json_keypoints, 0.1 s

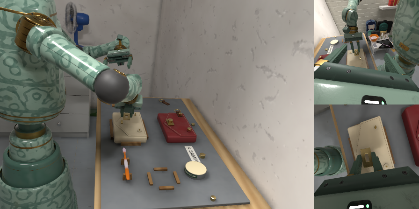R 399 -140 871, 12 48 -87, 97 -23 0, 29. L 385 42 1030, -34 -89 -31, -87 42 -26, 110. Base. Camera 104 -1114 1396, 37 83 -41, 93 -35 12
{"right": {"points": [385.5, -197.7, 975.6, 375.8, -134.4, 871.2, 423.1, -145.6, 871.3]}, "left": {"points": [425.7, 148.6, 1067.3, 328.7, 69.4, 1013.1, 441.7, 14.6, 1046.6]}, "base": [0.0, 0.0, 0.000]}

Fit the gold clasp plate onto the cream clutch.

{"right": {"points": [379.0, -173.4, 960.9, 378.8, -112.8, 856.9, 398.5, -116.2, 856.7]}, "left": {"points": [425.6, 148.6, 1067.4, 328.6, 69.4, 1013.1, 441.6, 14.6, 1046.7]}, "base": [0.1, 0.0, 0.000]}
